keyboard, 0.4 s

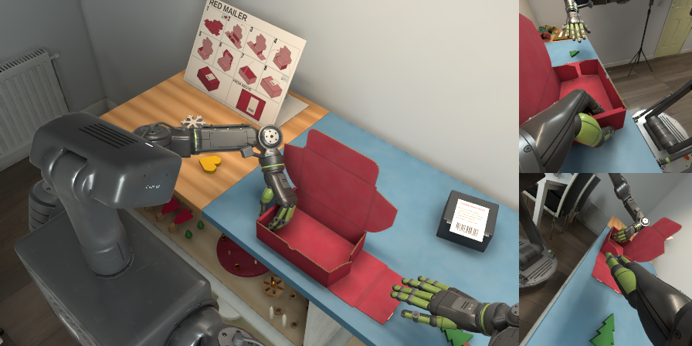R 354 960 486, -12 99 11, -71 -16 69, 28, tips 56 104 74, 27 144 97, 5 150 106, -17 145 97, -40 124 84. L 20 1003 792, -36 84 -41, -74 1 67, 4, tips 15 -33 124, 17 -51 124, 4 -52 125, -12 -52 122, -28 -51 109. Base. Camera 1893, 0 72 70, 100 0 0

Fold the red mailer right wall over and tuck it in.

R> z9 thumb 19 -24 15 index -2 -10 11 middle 0 -8 7 ring 1 -4 4 little 1 -1 1 L> x4 middle 0 0 1
